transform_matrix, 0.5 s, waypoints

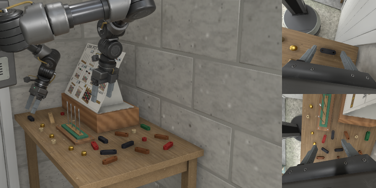R 478 -239 205, 1 25 -97, 100 -6 0, 79. L 522 258 56, -44 18 -88, 38 92 0, 79. Camera -582 -1118 589, 81 53 -26, 54 -84 -1
right matrix: 0.057 0.998 0.013 0.478 0.967 -0.059 0.250 -0.239 0.250 -0.002 -0.968 0.205; gripper: 0.079
left matrix: -0.812 0.385 -0.438 0.522 0.340 0.923 0.179 0.258 0.474 -0.004 -0.881 0.056; gripper: 0.079

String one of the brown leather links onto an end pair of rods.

right matrix: 0.658 0.709 0.253 0.485 0.662 -0.705 0.254 -0.320 0.358 0.000 -0.934 0.148
left matrix: -0.813 0.384 -0.437 0.522 0.339 0.923 0.179 0.258 0.472 -0.003 -0.881 0.057
